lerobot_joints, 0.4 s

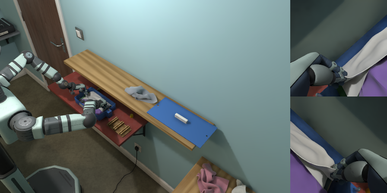R joints 82 31 72 91 24 37 -50, 605 -75 872, 19 20 -96, 98 6 20, 0, tips 13 39 105, 18 43 106, 3 39 105, -11 38 102. L joints 103 25 37 96 11 33 -26, 600 126 874, 20 -21 -96, -98 0 -21, 0, tips 12 -40 104, 19 -45 106, 4 -35 104, -10 -38 102. Torso joints 770. Base. Camera -49 -1132 2116, 53 50 -69, 69 -72 1
{"right_j1.pos": 82.4, "right_j2.pos": 31.2, "right_j3.pos": 72.0, "right_j4.pos": 90.7, "right_j5.pos": 24.4, "right_j6.pos": 37.1, "right_j7.pos": -49.6, "right_grip.pos": 0, "right_thumb_x.pos": 12.5, "right_thumb_y.pos": 38.6, "right_thumb_z.pos": 104.8, "right_index_x.pos": 18.5, "right_index_y.pos": 42.9, "right_index_z.pos": 105.8, "right_middle_x.pos": 2.6, "right_middle_y.pos": 38.7, "right_middle_z.pos": 104.9, "right_ring_x.pos": -10.6, "right_ring_y.pos": 38.1, "right_ring_z.pos": 101.9, "left_j1.pos": 103.5, "left_j2.pos": 25.2, "left_j3.pos": 36.5, "left_j4.pos": 95.9, "left_j5.pos": 10.6, "left_j6.pos": 33.2, "left_j7.pos": -26.3, "left_grip.pos": 0, "left_thumb_x.pos": 12.1, "left_thumb_y.pos": -39.8, "left_thumb_z.pos": 104.4, "left_index_x.pos": 18.9, "left_index_y.pos": -44.7, "left_index_z.pos": 106.3, "left_middle_x.pos": 3.6, "left_middle_y.pos": -34.9, "left_middle_z.pos": 103.6, "left_ring_x.pos": -10.4, "left_ring_y.pos": -38.1, "left_ring_z.pos": 101.8, "t1.pos": 770.3, "forward.pos": 0.0, "left.pos": 0.0, "turn_left.pos": 0.0}

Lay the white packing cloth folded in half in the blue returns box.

{"right_j1.pos": 81.5, "right_j2.pos": 31.4, "right_j3.pos": 69.9, "right_j4.pos": 91.0, "right_j5.pos": 18.7, "right_j6.pos": 39.0, "right_j7.pos": -52.5, "right_grip.pos": 0, "right_thumb_x.pos": 17.8, "right_thumb_y.pos": 73.2, "right_thumb_z.pos": 84.9, "right_index_x.pos": 14.8, "right_index_y.pos": 19.5, "right_index_z.pos": 93.0, "right_middle_x.pos": 4.1, "right_middle_y.pos": 30.1, "right_middle_z.pos": 99.3, "right_ring_x.pos": -10.6, "right_ring_y.pos": 38.5, "right_ring_z.pos": 101.6, "left_j1.pos": 102.1, "left_j2.pos": 25.2, "left_j3.pos": 35.4, "left_j4.pos": 95.7, "left_j5.pos": 6.5, "left_j6.pos": 35.8, "left_j7.pos": -28.5, "left_grip.pos": 0, "left_thumb_x.pos": 17.4, "left_thumb_y.pos": -73.6, "left_thumb_z.pos": 84.2, "left_index_x.pos": 15.3, "left_index_y.pos": -21.1, "left_index_z.pos": 93.8, "left_middle_x.pos": 4.7, "left_middle_y.pos": -28.8, "left_middle_z.pos": 99.7, "left_ring_x.pos": -10.4, "left_ring_y.pos": -38.7, "left_ring_z.pos": 101.6, "t1.pos": 770.3, "forward.pos": 0.0, "left.pos": 0.0, "turn_left.pos": 0.0}
